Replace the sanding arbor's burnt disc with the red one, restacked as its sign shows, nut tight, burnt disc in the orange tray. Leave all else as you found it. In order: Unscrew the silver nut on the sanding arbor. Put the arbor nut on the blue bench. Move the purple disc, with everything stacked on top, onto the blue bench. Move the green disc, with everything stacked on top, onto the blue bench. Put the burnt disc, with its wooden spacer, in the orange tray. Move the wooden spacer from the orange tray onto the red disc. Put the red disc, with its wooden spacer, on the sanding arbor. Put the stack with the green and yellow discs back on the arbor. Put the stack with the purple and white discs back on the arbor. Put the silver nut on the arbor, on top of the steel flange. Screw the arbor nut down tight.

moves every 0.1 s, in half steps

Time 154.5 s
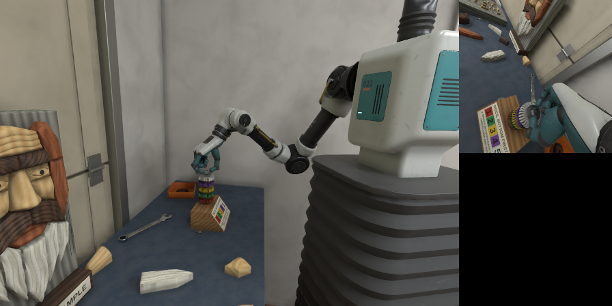C513 R481562439500600502418501442012t518528607i518567608m507543574r490540566l478539560e568551469

R498496496501392502500
R498498496502392504500
R499498498500390504500
R500496496499390507500
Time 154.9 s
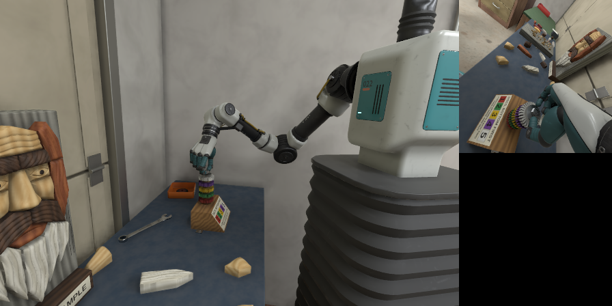C513 R481562439496600502478501402012t518528607i518567608m507543574r490540566l478539560e557544473

R500494496499406507500
R502496495500444504500
hold
hold
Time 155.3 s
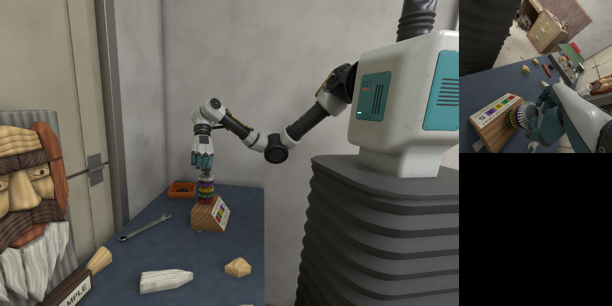C513 R480562438493600499521500402012t518528607i518567608m507543574r490540566l478539560e549542466

R503496501
hold
hold
R501496497500502500500t500505500i500495500
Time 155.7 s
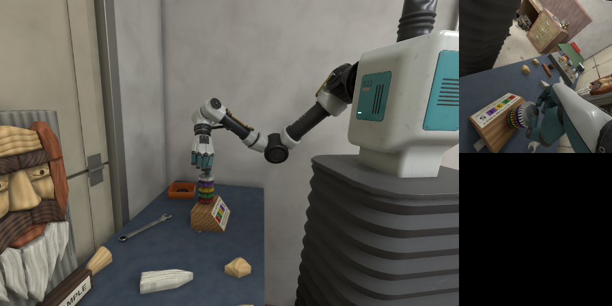C513 R481562439493600499521500402012t518528607i518567608m507543574r490540566l478539560e549542466

R501496497500504500500
R504496498500508500500i500495500
R504498498499514498500i501495500
R502498499501528497500t500497500i501495500
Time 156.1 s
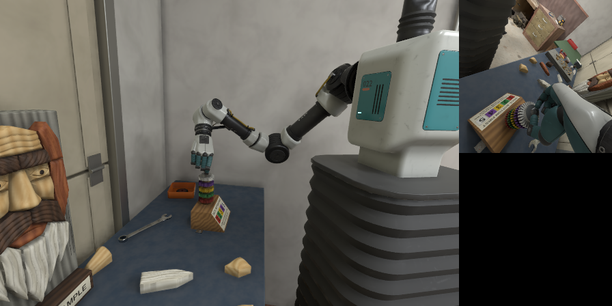C513 R481562439494600499514500401005t517532607i518560608m507543574r490540566l478539560e550542468

R502498499501540497500t500498499i500499499
R503498501501558497500t500502498i500497498m500500499r500500499l501500499
R501498502500574496500t501507497i501494496m500500497r500500497l501500497
R501498502499594494500t501509496i502491495
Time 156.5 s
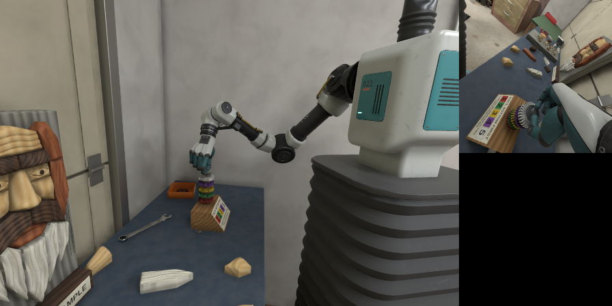C513 R481562439497600502472501404004t518532606i518560608m507543572r490540564l479540558e557543473

R503498501497608495500t501507497m500500497r500500497l501500497
R504498500496614497500t501508497i502490495m500500497r500500497l500500498
R504498500497616499500m500500497l500500498
R504498498500612500500t500507497m500500497r500500497l500500498
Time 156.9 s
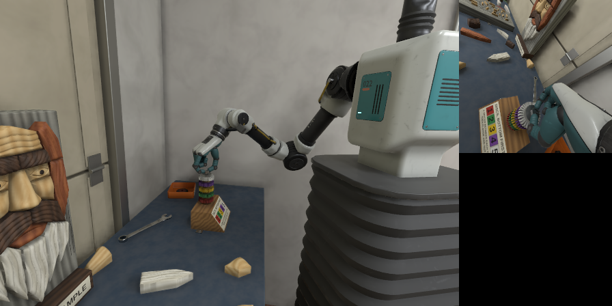C513 R481562440500600500413500450004t518533606i519560608m507543568r490540561l479540555e568550470

R504498498500606500500m500500497l500501498
R505498497500604500500m500500497r500501497l500501498
R504498498499602498500
R503498496499604498500m500500497l500501498
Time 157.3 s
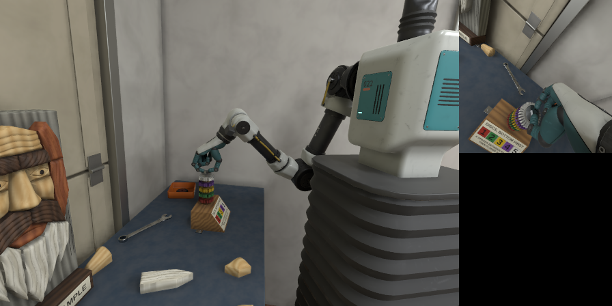C513 R481562440500600499402500518004t518533606i519560608m507543565r490541558l478541553e570561441

R504498495499610498500i501489494m500501498r499501499
R504498495500614500500
R504498495498616501500
R504498494497616504500i502490494m500501499r500501499
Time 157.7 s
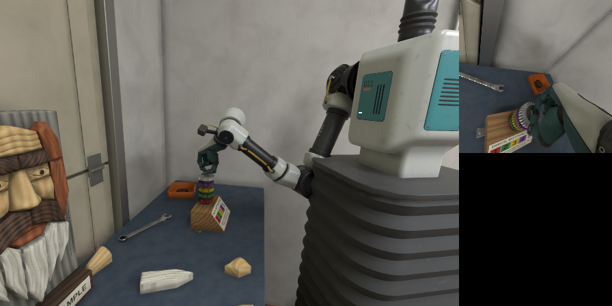C513 R482562440497600497442501581004t518533606i518560608m507544563r490541557l478541552e565559417

R504498494496618506500
R502498495498598505500
R502496495501556502500
hold
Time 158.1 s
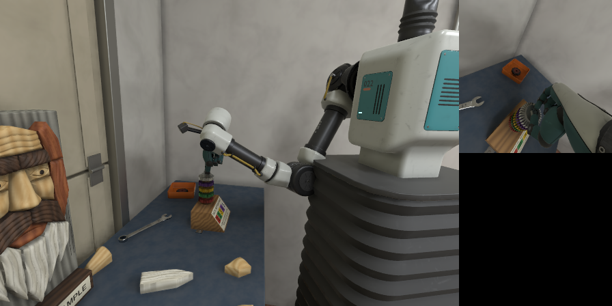C513 R482562439493600500492500600004t518533606i518560608m507545562r490542556l478541551e557554412

R501496497500504500500
hold
hold
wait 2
R501496497499492498500t500504498i501494497
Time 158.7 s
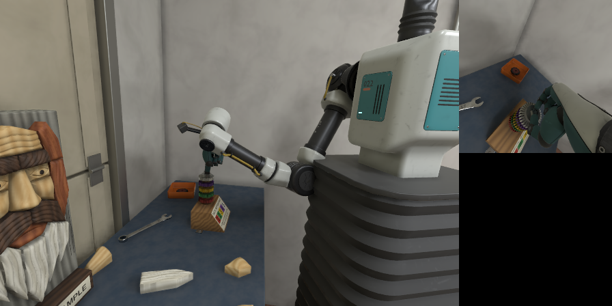C513 R482562439493600499493500600005t518533606i518560608m507545562r490542556l478541551e556554412

R501496497499480498500t500501500i500499500
R499496498501460497500t500498500i500502500
R500498500503440496500t500496500i500504500
R502498499502416495500t499494501i499506499m500499502r500499502l500499501
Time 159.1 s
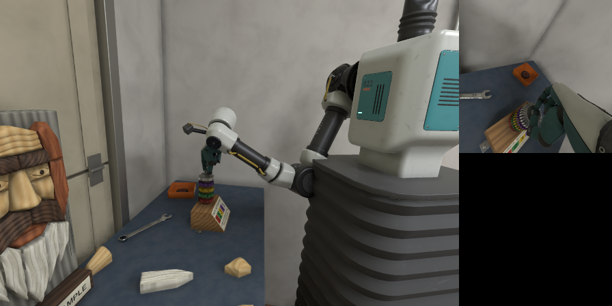C513 R482562439496600498463500593009t518530606i518563608m507545563r490542556l478541551e560556413

R503498501502402495500t499496500i499505499m500499507r500499504
R501496502503394496500t500499500m500498507l501498505
R500496500504392498500m500499507r500499506l500500504
R499496498504392500500m500500505l500499503
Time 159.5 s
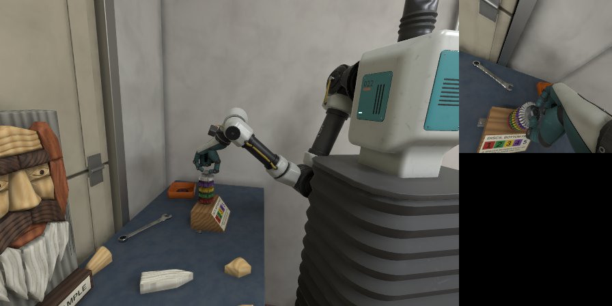C513 R482562440500600499411501546012t517527607i517567608m507543571r490540562l478540556e567560424

R499496498503394501500i500499500r500500504l500500502
R499498498502396499500m500500502r500500502
R499498498500400500500r500500502l501500502
R500498496500400500500
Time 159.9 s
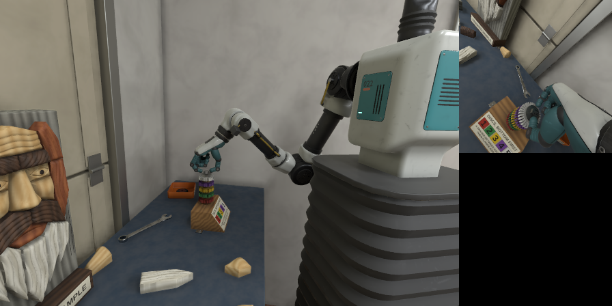C513 R481562440500600501403500477012t518528607i517566608m507543574r490540565l479539558e570558451

R500498496500400500500
R500498496500398500500l500500501
R498496496500394500500
R498496496501392502500
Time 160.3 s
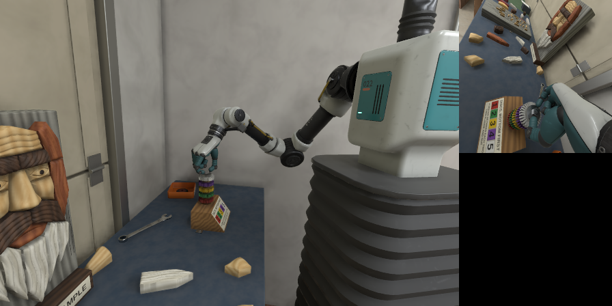C513 R481562439499600502441501419012t518528607i517566608m507543574r490540566l479539559e566547473

R498496496500390504500
R499496498501392506500
R501496497499390507500
R501496497498416505500
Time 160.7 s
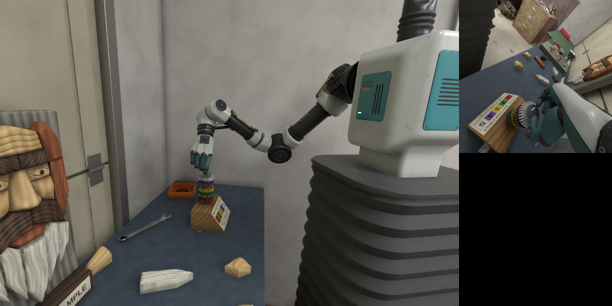C513 R481562439494600500510500401012t518528607i517566608m507543574r490540566l478539559e553543470

R500496496499456503500
hold
hold
Rt500501500i500499500
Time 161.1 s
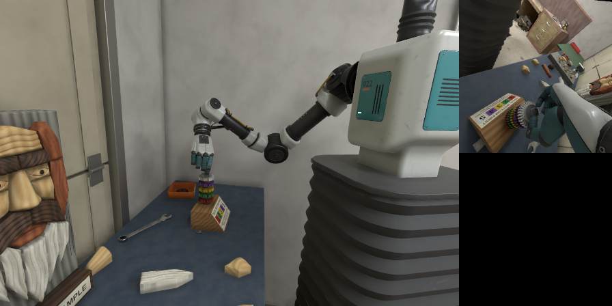C513 R481562439493600499521500402011t518528607i517566608m507543574r490540566l478539559e548542466

R504498498500502500500t500505500i501495500
R502498499500504500500
R502498499500510500500i501495500
R502496499502516499500i500495500
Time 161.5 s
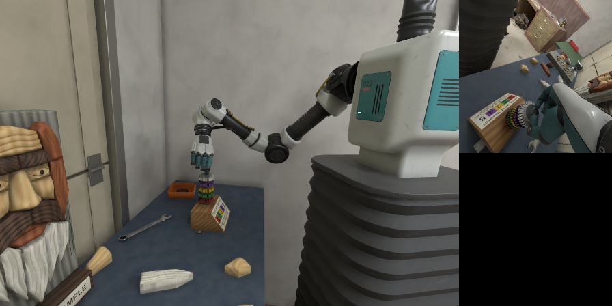C513 R481562439493600499517500401005t518532607i518561608m507543574r490540566l478539559e549542467

R504496498501526497500t500497500i500499500
R502496499501540497500t500501498i500497498m500500499r500500499l500500499
R502498499500558496500t501506496i501494496m500500497r500500497l500500497
R500498500500574496500t501508496i502492495l501500497
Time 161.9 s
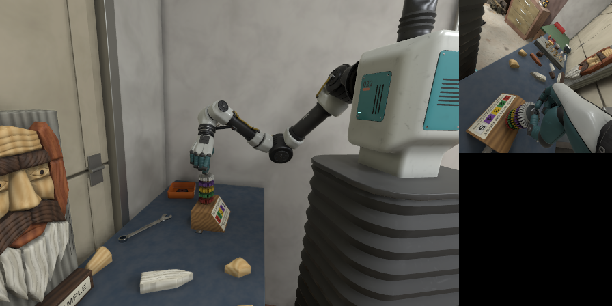C513 R481562439496600501486501401004t518533605i518560607m507543572r490540564l478539557e554543471

R501498502498594496500m500500497r500500497
R503498501498608496500t501508497i502490495m500500497r500500497l501501498
R504498500496614497500i501490496m500500497l501501498
R504498500496616497500t500507497m500500497r500500497l500500498
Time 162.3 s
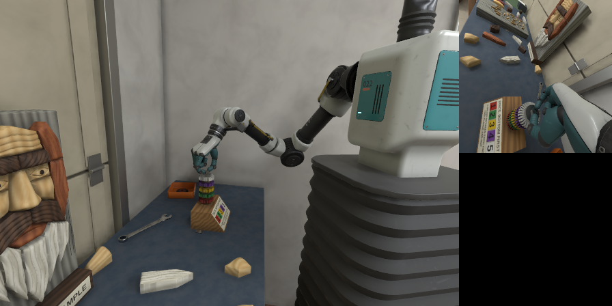C513 R481562439500600501424500435003t518533606i518560608m507543568r490540561l479540555e566547474

R504498498497612499500m500500497r500500497l500500498
R504498498500606500500
R504498498502604499500m500500497r500501498l500501498
R504498498501602497500
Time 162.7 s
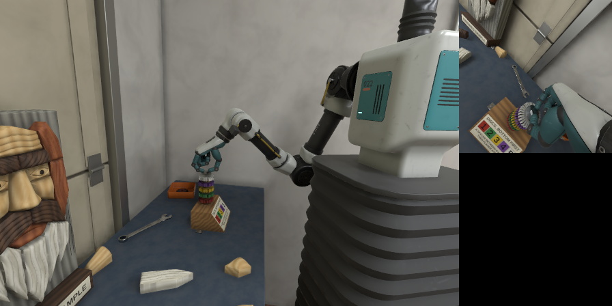C513 R481562440500600500400500501003t518533606i518560608m507543565r490540558l479541552e570559449

R504498498499606498500
R504500495497608499500i502490494m500501499r500501499l500501499
R504500495498614501500
R504498495498616501500
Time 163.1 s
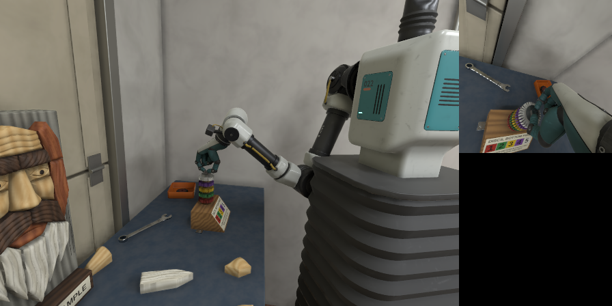C513 R482562440498600498427500568004t518533606i518560608m507544563r490541557l478542551e566560422

R504498494497618504500m500501499r499501499
R502498495498618505500
R502498495498598505500
R500498496499554503500
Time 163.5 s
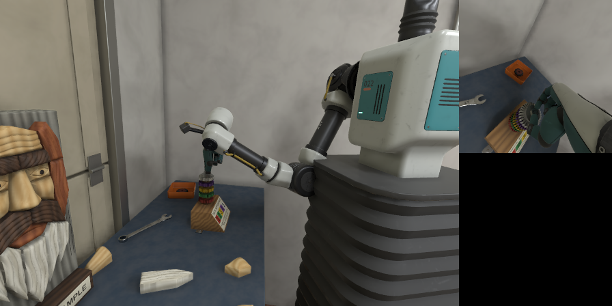C513 R482562439493600499490500599004t518533606i518560608m507545562r490542556l478542551e558555412

hold
hold
R501498497499500498500
hold
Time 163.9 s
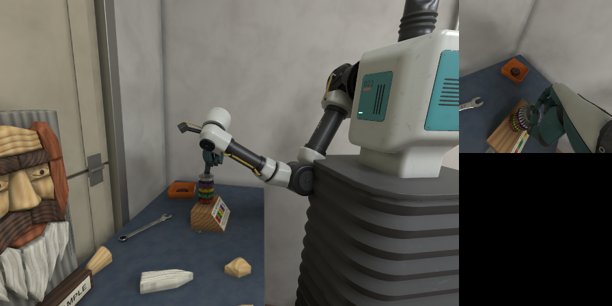C513 R482562439493600499493500600004t518533606i518560608m507545562r490542556l478542551e556554412

hold
R500498496500492500500t500506497i502492495
R501498497499480498500t500502499i501497498
R499498498501460497500t500499500i500501500
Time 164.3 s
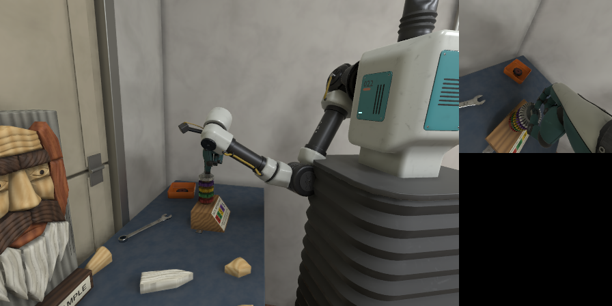C513 R482562439494600498485501599005t518533606i518560608m507545562r490542556l478542551e557554412

R499498498502440495500t500497500i499503500
R500498500502418495500t500494500i499505500
R500496500502400495500t499494501i499506500m500499505r500498503l500500502
R501496502503392496500t499498500m500499506r500498506l501498505
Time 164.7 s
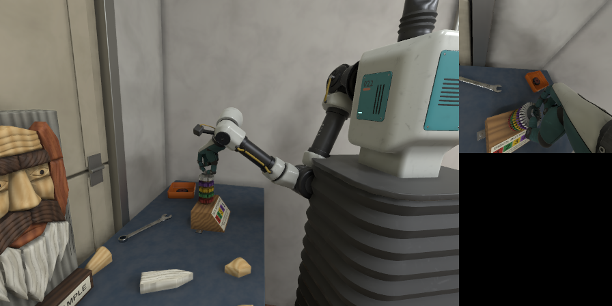C513 R482562439499600498433501574013t518527607i517566608m507544565r490541558l478542552e563558416

R500496500504390498500i500502500m500500506r500500505l500499503
R499496498504394500500m500500506r500500503l501498505
R499496498503396501500m500500505r500500502
R501498497500398500500m499499504r500500502
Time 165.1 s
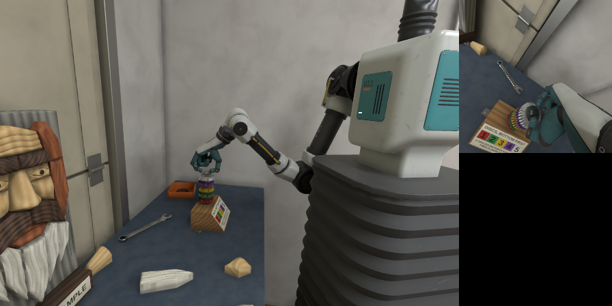C513 R481562440500600500401500512013t517528606i517567608m507544572r490540563l479539558e569561435

R501498497500400500500r500500502l500500502
R500496496500400500500r500500502
R500498496500398500500m500500501r500500502
R500498496500396500500
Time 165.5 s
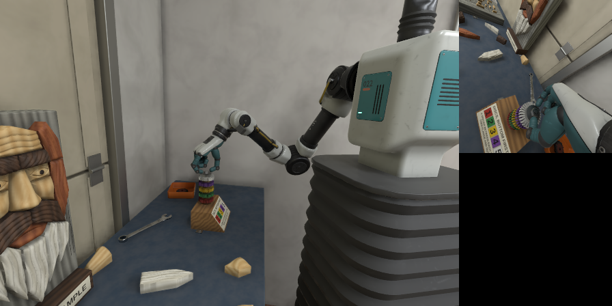C513 R481562439500600502416501445012t517528606i517567608m506543574r490540565l478539559e569553465

R498498496500394500500
R498496496501392502500
R498496496502390504500
R498496496501390506500
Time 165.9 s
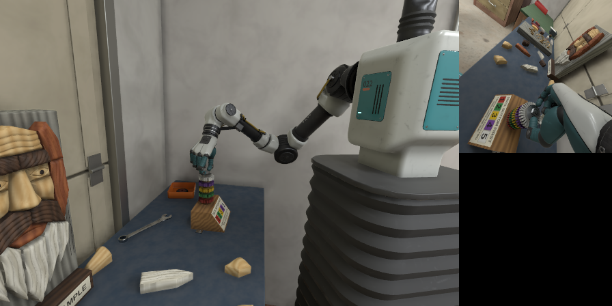C513 R481562439496600502475501403012t517528606i517567608m506543574r490541566l478539559e560544474

R500496496499392507500
R501496497498418505500
R501494497499456503500
R502496499
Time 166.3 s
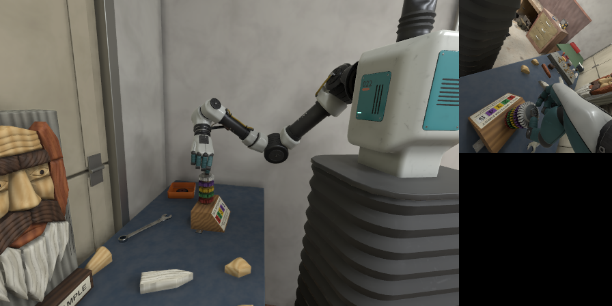C513 R480562438493600499521500402012t517528606i517567608m506543574r490541566l478539559e549542467

hold
hold
R502498499500502500500t500505500i500494499
R501498497500506500500
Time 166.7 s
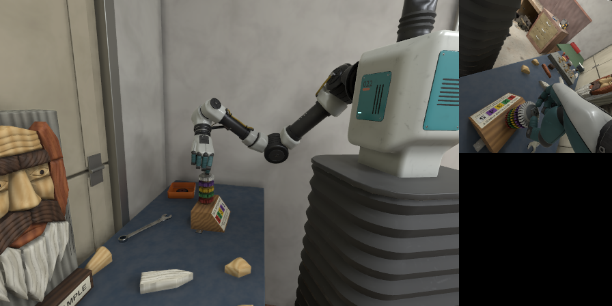C513 R481562439493600499521500402009t517530606i518564608m506543574r490541566l478539559e549542466

R502498499500510500500
R504496498502514499500i500495500
R504496498501526497500t500496500i501495500
R502496499501540497500t500498499i500499499
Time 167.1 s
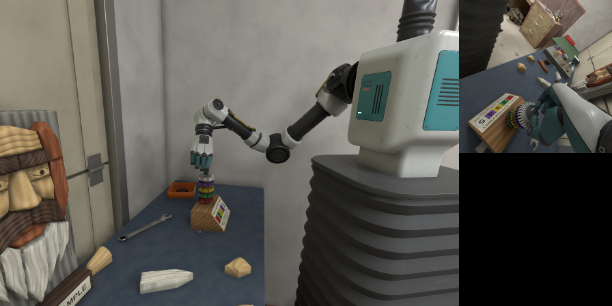C513 R481562439494600500507500400006t517530606i518560608m506543574r490541566l478539559e551542468

R503498501500558496500t501503498i501497497m500500498r500500498l500500499
R501498502500574496500t501508497i501494496m500500497r500500497l501500497
R501498502498594496500t501508497i501492496m500500497r500500497
R503498501498608496500t501508497i502490496m500500497r500500497l501501497
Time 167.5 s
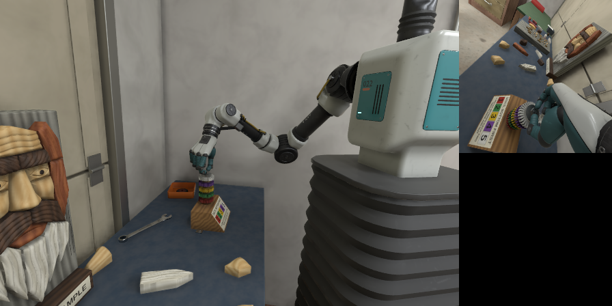C513 R481562439498600502455501411004t518533605i518561607m506543571r490540563l479539557e560544474

R504498500496614497500t500506498i502491496m500500497r500500497
R504498498496616497500t500507497i502490495m500500497l500500498
R504498498497612499500m500500497r500501497l500500498
R504498498500606500500m500500497l500500498
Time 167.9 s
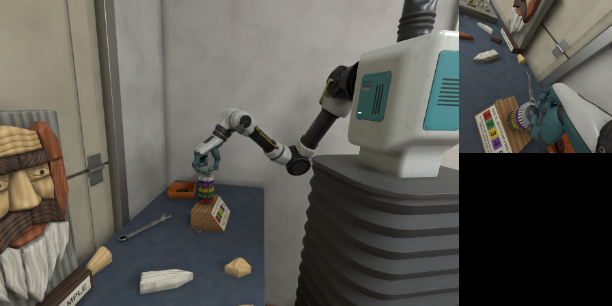C513 R481562440500600500406500467004t518533606i518560608m506543567r490541559l479540554e569553465

R504498498502604499500m500500497r500501497l500501498
R503498496501602497500
R503498496499604498500m500501498r500501498l500501498
R504498495498608501500
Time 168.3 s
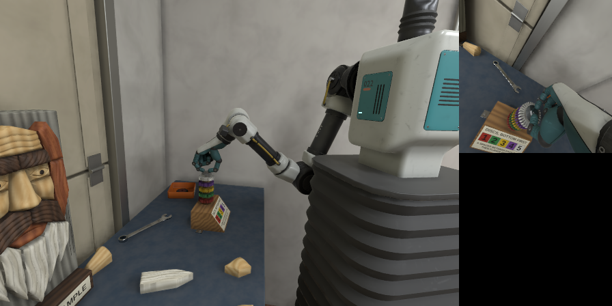C513 R482562440500600498407500536004t518533606i518560608m506544564r490542557l478541552e569561434

R504498495498614501500
R504498494498616501500m500501499r500501499
R502498495496618502500
R502498495498618505500
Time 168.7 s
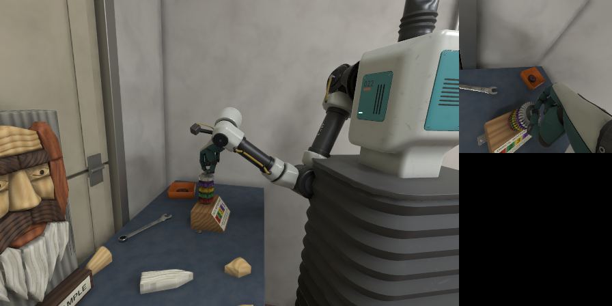C513 R482562439496600497459501591004t518533606i518560608m506545563r490543556l478541551e563557415

R502498495498596505500
R500498496501556502500
hold
hold
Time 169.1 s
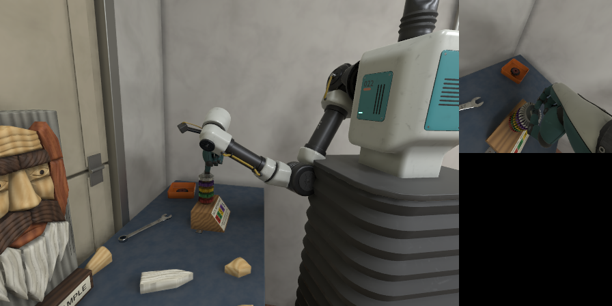C513 R482562439493600500493500600004t518533606i518560608m506545563r490543556l478541551e556554412

hold
R499498498499492498500t500504498i501494497
R499498498499482498500t500501500i500499500
R499498498500460496500t500498500i500502500
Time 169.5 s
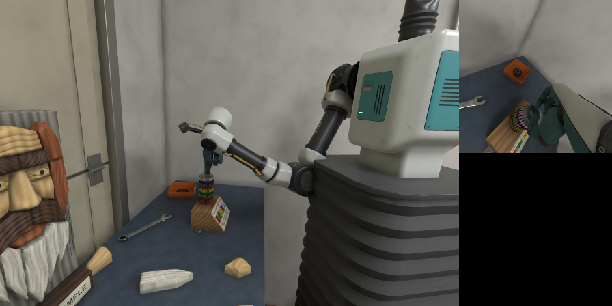C513 R482562439493600499485500599005t518533606i518560608m506545563r490543556l478541551e557554412

R499498498502438495500t500496500i500505500
R501498497501414493500t500495501i500506500
R502498499502400495500t500496500
R502496499503392496500t499499500i499502500m500499504r500499504l500500502
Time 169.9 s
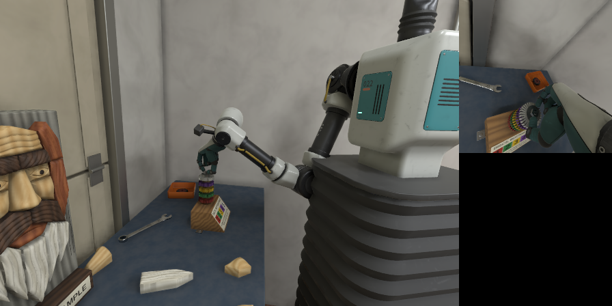C513 R482562440499600498433501574013t518527606i518566608m506545563r490543556l478541551e564558416

R499496498504392498500m500500506l500499503
R499496498504394498500m500500506r500497504l501498506
R499496498503394501500m500500506r500499505
R499498498502398499500m500499505r500499505l500500503
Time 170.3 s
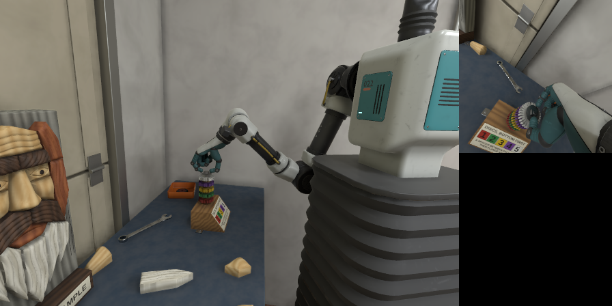C513 R481562440500600500401500511012t517528606i517566608m506544571r490540562l479539557e569561436

R498498496500398500500r500500504l500500502
R500498496500400500500l500500502
R502498495500398500500m500500501r500500502
R500496496500396500500
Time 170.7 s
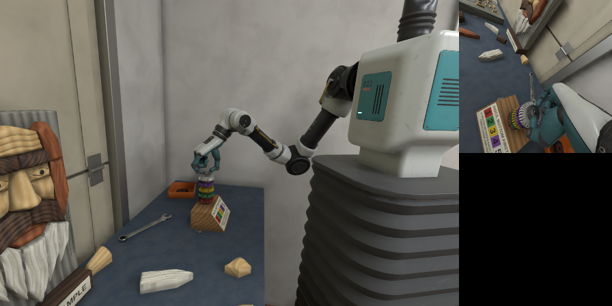C513 R481562439500600502416501445012t517528606i517566608m506544574r490540566l478539559e569553465

R498496496500394500500
R498496496501392502500
R498496496500392504500
R498496496500392504500
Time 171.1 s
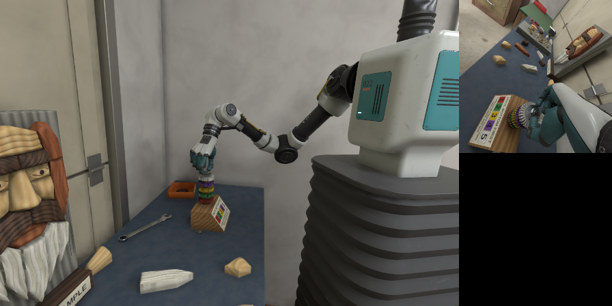C513 R481562439496600502474501403012t517528606i517566608m506544574r490540566l478540559e560544474

R500496496499390507500
R500496496498416505500
R501496497499454503500
hold
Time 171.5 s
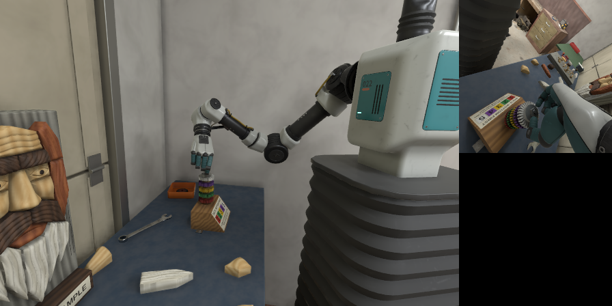C513 R480562438493600498521500402012t517528606i517566608m506544574r490540566l478540559e549542467

hold
hold
R504496498500504500500t501505500i501495500
R501498497500506500500
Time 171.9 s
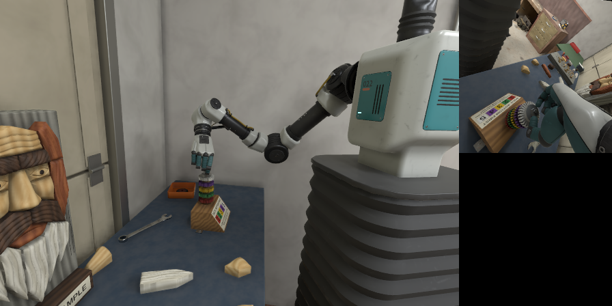C513 R481562439493600499520500402008t518530606i518564608m506544574r490540566l478540559e549542467

R501498497500510500500t500504500i500495500
R502498499502514499500i501495500
R504496498501526497500t499496500i500495500
R502496499501540497500t500498500i500498499
